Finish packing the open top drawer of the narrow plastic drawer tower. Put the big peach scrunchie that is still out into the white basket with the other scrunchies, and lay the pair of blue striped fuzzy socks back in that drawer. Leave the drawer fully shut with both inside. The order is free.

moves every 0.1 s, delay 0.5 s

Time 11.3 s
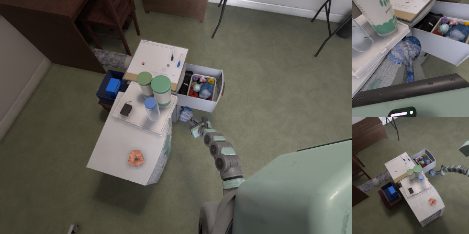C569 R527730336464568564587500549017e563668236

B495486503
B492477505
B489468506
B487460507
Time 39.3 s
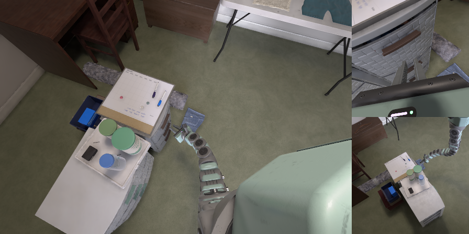C569 R501762334447566553571500571028e545683248

R502498499500500500540
R499500500500500500537
hold
hold
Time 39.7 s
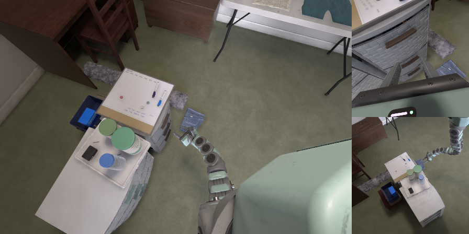C569 R509757327447567552570500571064e553680240

hold
hold
hold
hold
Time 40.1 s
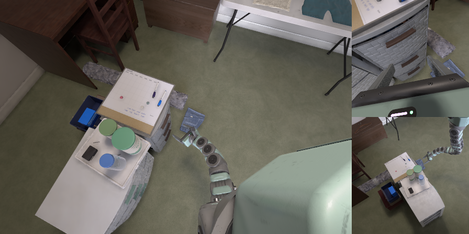C569 R509756327448567552571500571100e553680240

hold
hold
hold
hold
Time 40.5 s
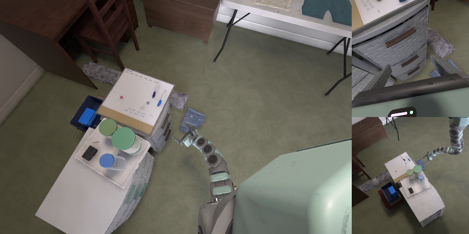C569 R509756327448567552571500571110e553680240

hold
hold
hold
hold
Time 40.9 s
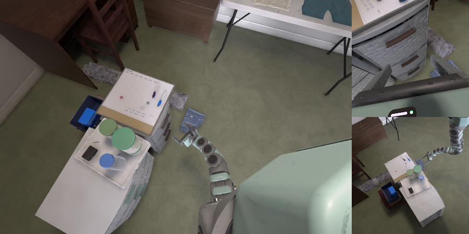C569 R509756327448567552571500571110e553680240

hold
hold
hold
hold
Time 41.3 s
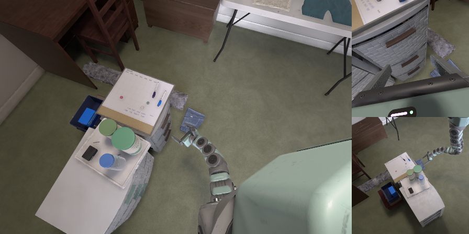C569 R509756327448567552571500571110e553680240

done
